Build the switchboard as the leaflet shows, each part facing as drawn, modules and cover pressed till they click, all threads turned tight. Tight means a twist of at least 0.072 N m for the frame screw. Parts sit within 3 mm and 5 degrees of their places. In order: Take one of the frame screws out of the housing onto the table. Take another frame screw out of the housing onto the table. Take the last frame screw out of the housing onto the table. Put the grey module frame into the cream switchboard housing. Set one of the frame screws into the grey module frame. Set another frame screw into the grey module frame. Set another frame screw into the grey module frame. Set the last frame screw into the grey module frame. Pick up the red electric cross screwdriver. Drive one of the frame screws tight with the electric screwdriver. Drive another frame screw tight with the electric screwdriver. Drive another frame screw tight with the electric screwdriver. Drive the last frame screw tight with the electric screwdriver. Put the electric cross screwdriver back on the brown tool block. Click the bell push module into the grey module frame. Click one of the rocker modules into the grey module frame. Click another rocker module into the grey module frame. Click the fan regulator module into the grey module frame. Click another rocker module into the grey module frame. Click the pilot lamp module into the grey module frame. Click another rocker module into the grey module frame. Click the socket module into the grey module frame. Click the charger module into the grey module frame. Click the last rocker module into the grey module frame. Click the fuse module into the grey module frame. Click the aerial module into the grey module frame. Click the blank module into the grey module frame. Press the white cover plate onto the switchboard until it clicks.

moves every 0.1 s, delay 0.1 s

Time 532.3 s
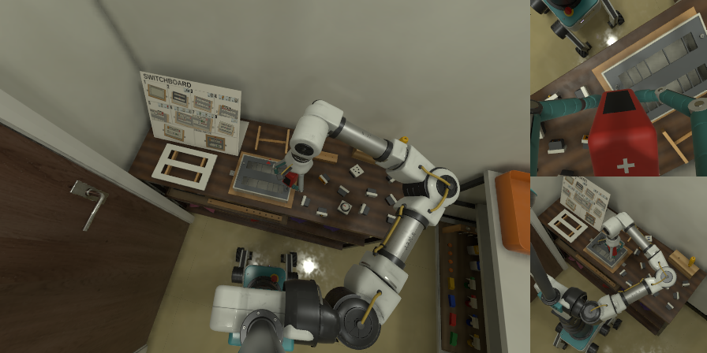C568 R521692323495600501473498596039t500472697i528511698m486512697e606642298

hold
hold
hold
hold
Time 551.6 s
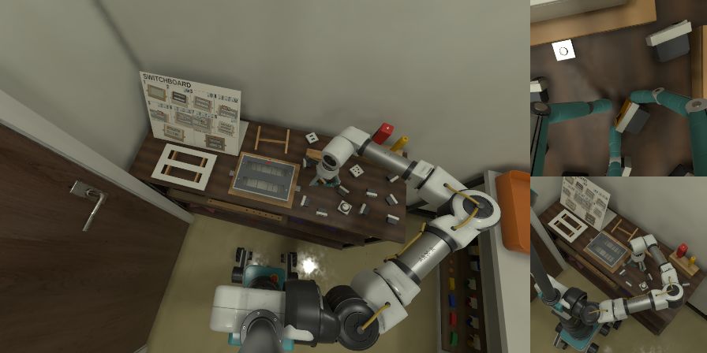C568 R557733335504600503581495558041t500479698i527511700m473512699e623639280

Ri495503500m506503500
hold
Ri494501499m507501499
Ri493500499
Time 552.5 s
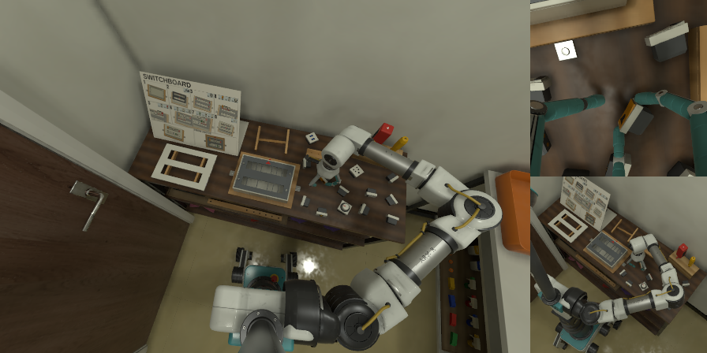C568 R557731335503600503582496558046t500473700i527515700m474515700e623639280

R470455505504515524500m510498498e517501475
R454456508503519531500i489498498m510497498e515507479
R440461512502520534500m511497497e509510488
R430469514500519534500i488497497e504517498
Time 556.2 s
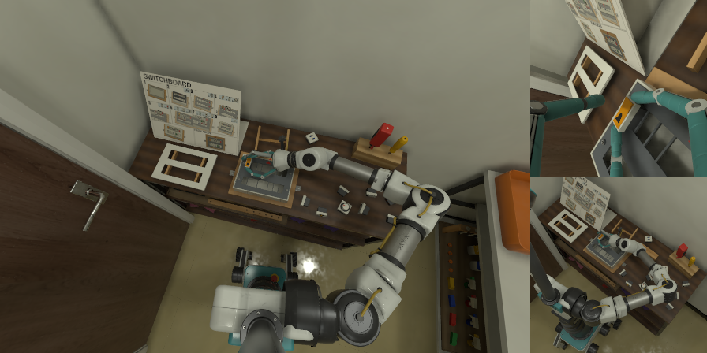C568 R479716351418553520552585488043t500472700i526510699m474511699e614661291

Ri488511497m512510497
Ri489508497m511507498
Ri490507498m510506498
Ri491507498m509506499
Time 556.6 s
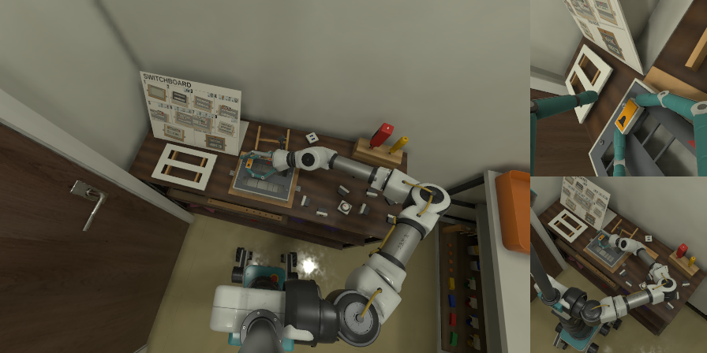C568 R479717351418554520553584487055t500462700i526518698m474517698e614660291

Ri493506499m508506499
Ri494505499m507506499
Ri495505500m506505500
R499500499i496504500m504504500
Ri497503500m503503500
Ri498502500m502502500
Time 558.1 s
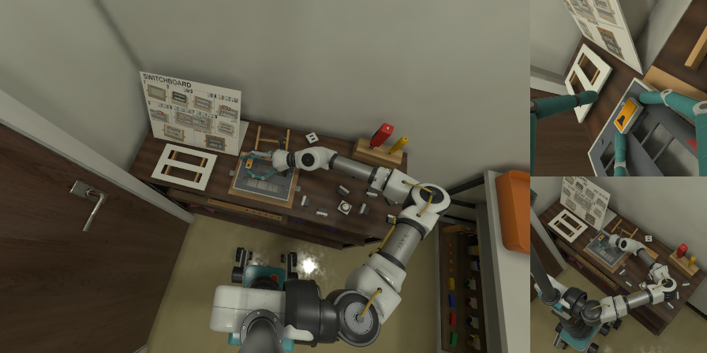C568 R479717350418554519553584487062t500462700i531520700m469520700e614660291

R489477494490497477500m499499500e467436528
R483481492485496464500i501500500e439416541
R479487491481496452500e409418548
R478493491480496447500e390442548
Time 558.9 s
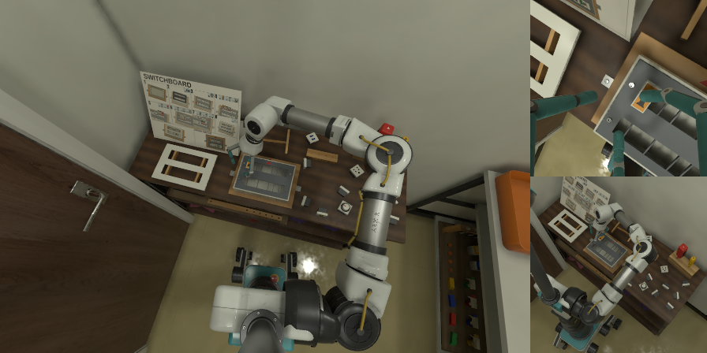C568 R475713344478597491595520476063t500462700i533519700m467519700e570627312

R500516497
R501519497
R500518497i501505502
R499514497i503507503
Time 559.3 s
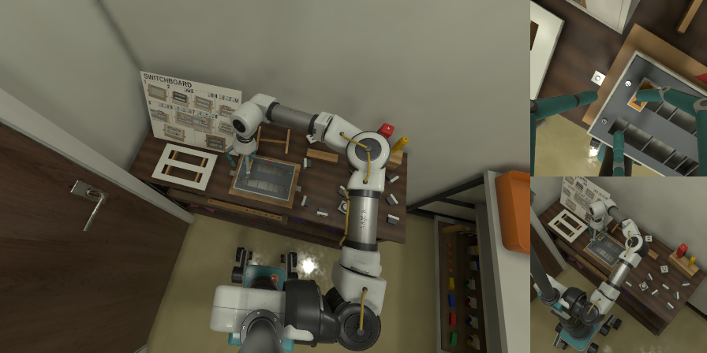C568 R475716345488599488597509476060t500462700i530514697m467519700e562628315

R498502497i504508504
R498493497i505509505
R498484497i505510505
R499478497i504510503
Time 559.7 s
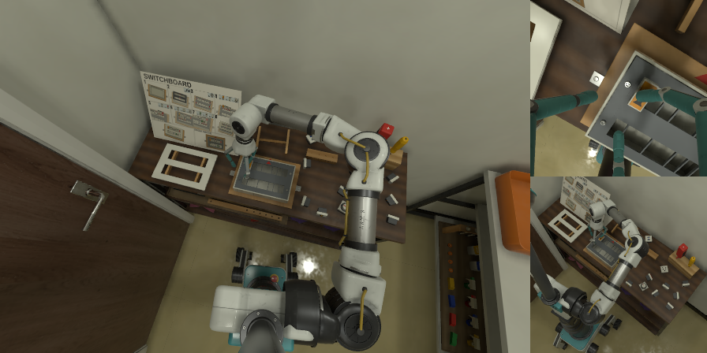C568 R475717344489599488597508476061t500462700i531515699m467519700e562628314

R499481498i501502500
R499489498i499497498
Ri498495498
hold
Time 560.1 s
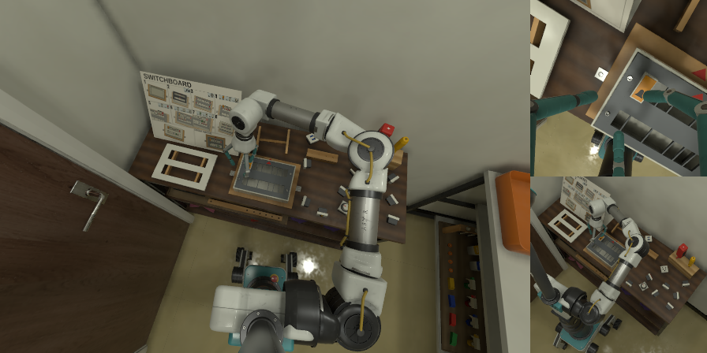C568 R475711343488598487597509476065t500462700i534523701m467519700e563626314

R499499499
hold
R502495498
R507489496
R520486492500502499500
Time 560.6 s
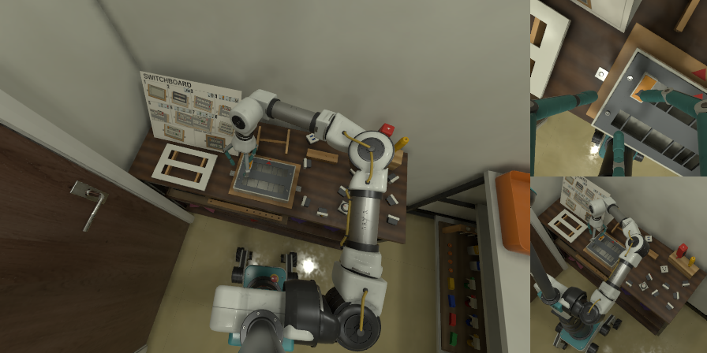C568 R475711343488598487597509476063t500462700i533519700m467519700e563626313

R536488488501503498500
R552494483501504497500e547488483
R565499479501505496500e555488478
R573503476501505496500e561490474
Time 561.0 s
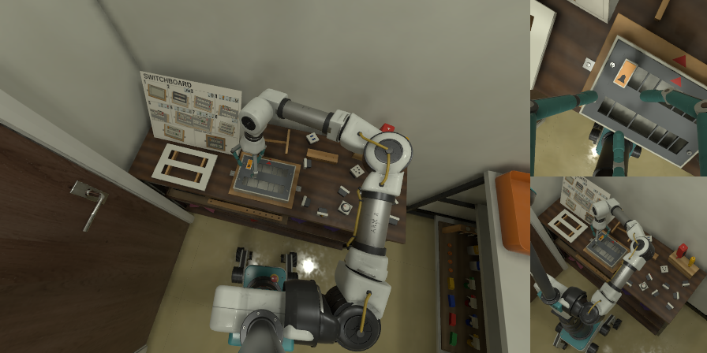C568 R486707340489599488596508473063t500462700i533519700m467519700e573622310

R576505475501505496500
R577506474501505496500
R576506475501505496500
R576507475501505496500e559505457
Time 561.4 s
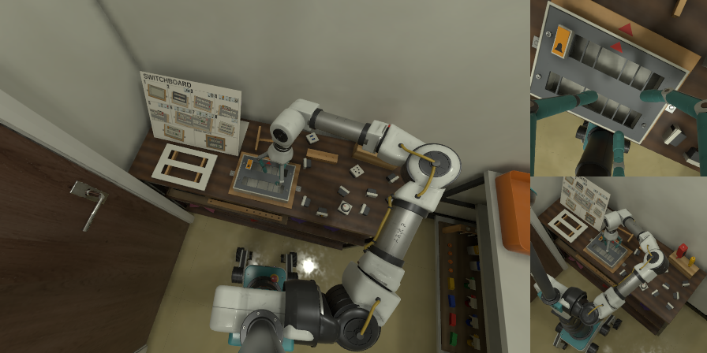C568 R511709333492599491595505468063t500462700i533519700m467519700e594619299

R576508475501504496500e556506453
R576508474501504496500
R576509474501504496500
R576509475501505496500
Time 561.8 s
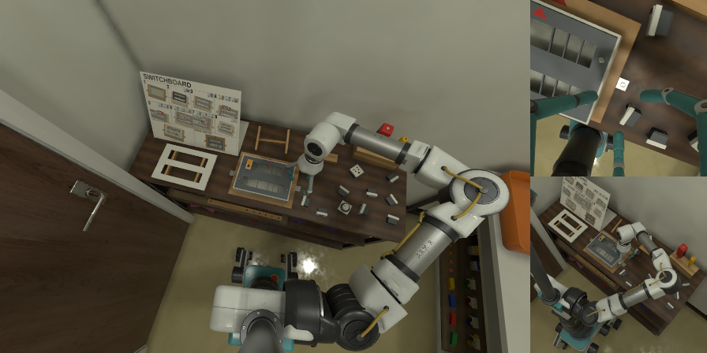C568 R537712325495600493593502463063t500462700i533519700m467519700e614621284

R577510474501505496500e544520439
R576510474501505496500
R575511475501505496500
R574513475501505495500e532538436
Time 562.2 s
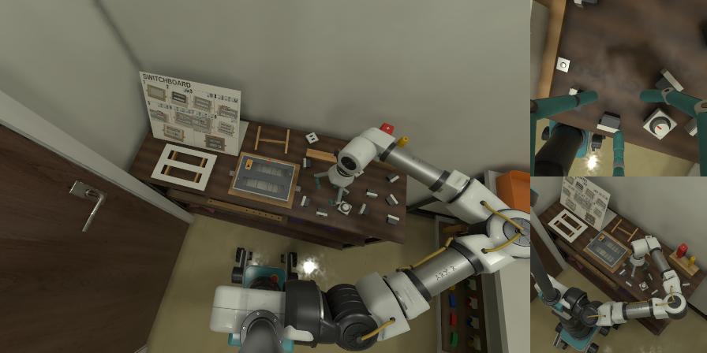C568 R563715317498600495590499457063t500462700i533519700m467519700e631628263

R571515476501505495500
R560516479501505495500
R544517484501504496500
R526513491501503497500
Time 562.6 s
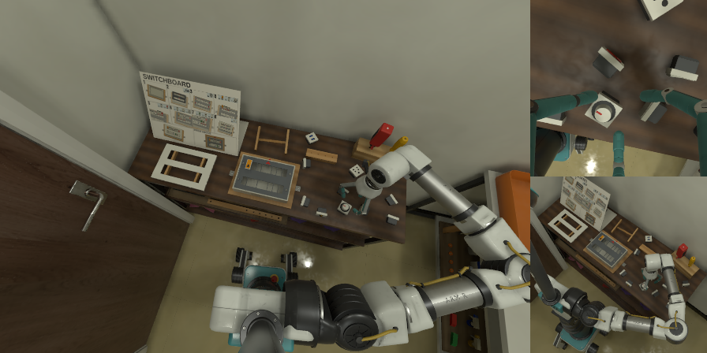C568 R588720310502600497588497452063t500462700i533519700m467519700e640640242

hold
R503502498
hold
hold
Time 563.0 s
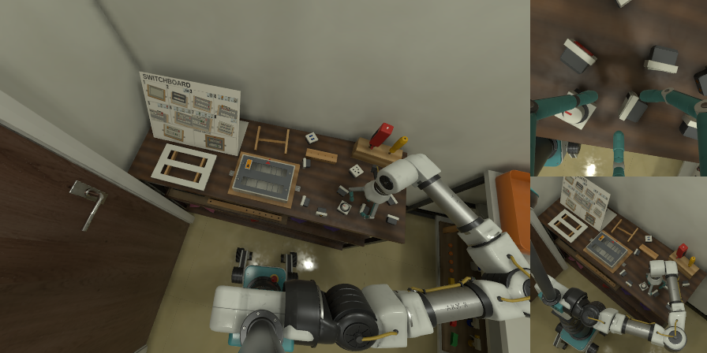C568 R595724308504600498586495450063t500462700i533519700m467519700e641644236

hold
R499506500
R500514500t500503500i497498500m502498500
R500520500t500504499i495497499m505497499
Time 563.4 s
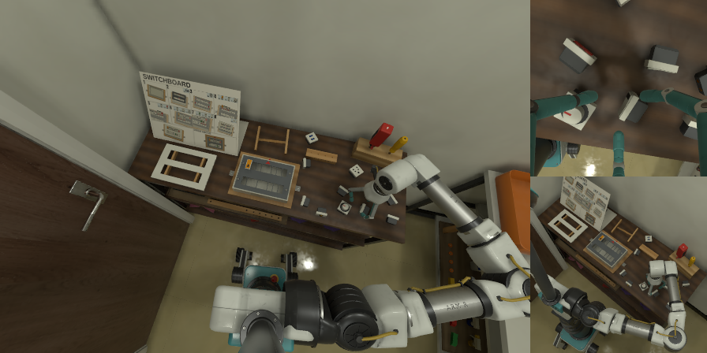C568 R595725308505600498586495450063t500462700i533519700m467519700e641644236

R500521500t500509498i489493497m512493497
R499516499t500500501i500499500m501500500
R499511499t500498501i503502501m496502501
Rt500496501i503504502m496504502
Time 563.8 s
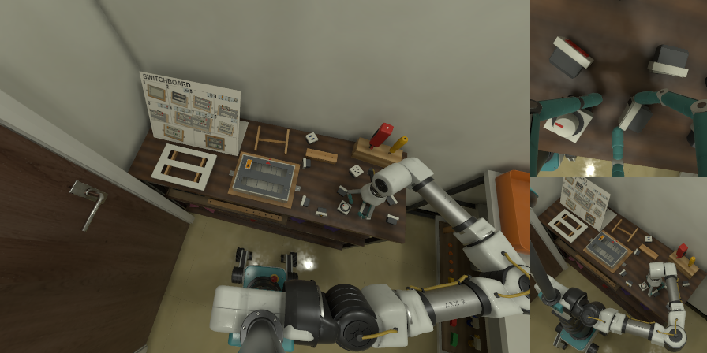C568 R595732308505600497586495450052t500467699i529515699m472515699e641645237

Ri501502501
Rm500501500
Rt500503500i497498500m503498500
Rt500505500i495497500m505497500
Rt500505500i495497500m505497500
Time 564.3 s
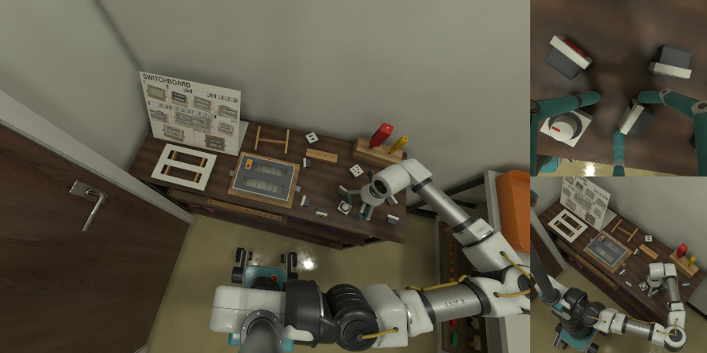C568 R595733308505600497586495450057t500466700i530518700m470518700e641645237

Rt500501499i498499499m502499499
Rt500504499i493496498m507496498
Rt500510498i486492496m514492496
Rt500515496i478488493m522488493
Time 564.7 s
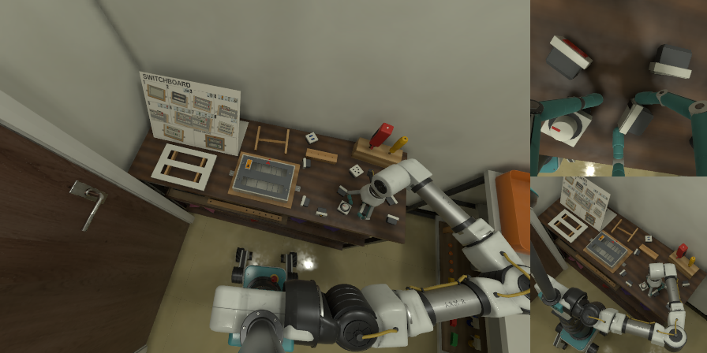C568 R595733308505600498586495450049t500470699i527515700m473515699e641645237

hold
Rt500492503i497504501m503504501
hold
Rt500491503i497507501m503507501
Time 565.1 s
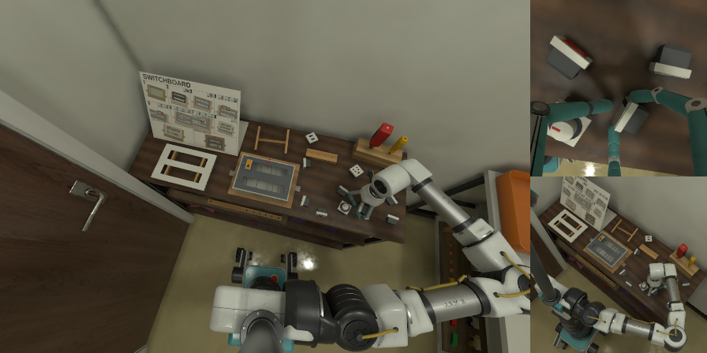C568 R595733308505600498586495450036t500482696i526509699m474508698e641645237

Ri495504500m505504500
hold
Ri494501499m506501499
Ri493499499m507499499
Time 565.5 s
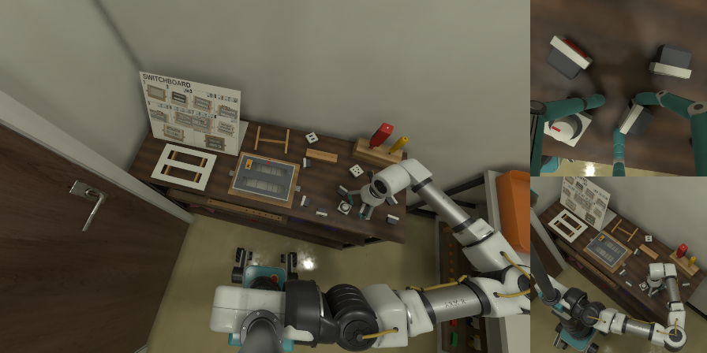C568 R595733308505600498586495450048t500473700i527517701m473516700e641645237

hold
Ri492498498m508498498
R499494499i492497498
R498486500500499501500i491497498m509497498
R495474501501499504500i491497498
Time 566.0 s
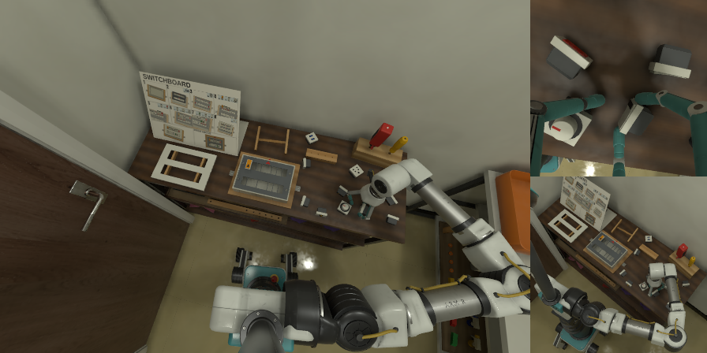C568 R595732308505600497586495450047t500473700i527516700m473516700e641645237

R489464503502498508500i490497498m510497498
R478457507504497514500
R465453513505496519500i489497498m511497498
R453454518506495521500i489497497m512497498
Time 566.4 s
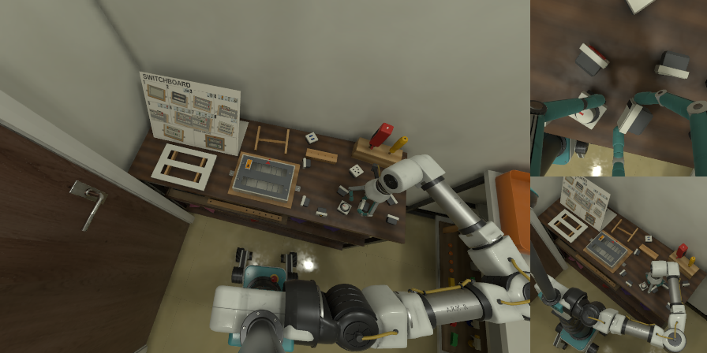C568 R590721310494600500588506452046t500473700i526515700m473515700e642645234

R445459521506495521500i488497497
R439466523507496521500m512497497
R436472524507496520500i487498497m513497497
R434477524507496520500m514497497
